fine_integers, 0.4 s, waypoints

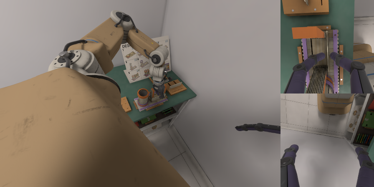R 399 -93 267, 0 0 -100, 0 100 0, 126, tips 0 -74 146, 0 74 147. L 375 336 59, 20 -3 -98, -13 -99 0, 10, tips 0 14 146, 0 -12 146. Base. Head 59 52. Camera 59 67 586, 31 53 -79, 86 -51 0
39871,-9314,26699,0,-31388,48,12610,0,-7441,14611,0,7366,14673,37458,33635,5924,31012,-2031,3183,1015,0,1441,14555,0,-1234,14634,0,0,0,10303,9071

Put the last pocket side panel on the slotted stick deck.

39867,-9335,26705,-1,-31392,50,12610,0,-7436,14613,0,7360,14675,37820,33720,13743,31025,-2013,3153,1420,0,1568,14542,0,-1438,14657,2,4,-4,10300,9071
